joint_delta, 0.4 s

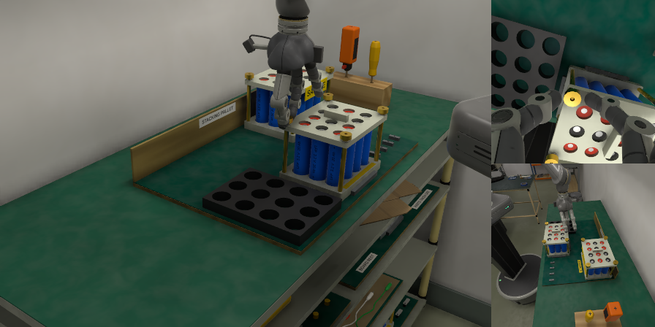R joints -64 45 -53 110 31 58 24, 532 202 173, 0 0 -100, 60 -80 0, 30, tips 0 -28 176, 30 124 157, 0 26 178, -30 124 157. Torso joints 837. Base. Camera -393 843 623, 77 -45 -45, -50 -87 2

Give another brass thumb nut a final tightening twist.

R505481484496470522487501t500500500i500500500m500500500 B500500500
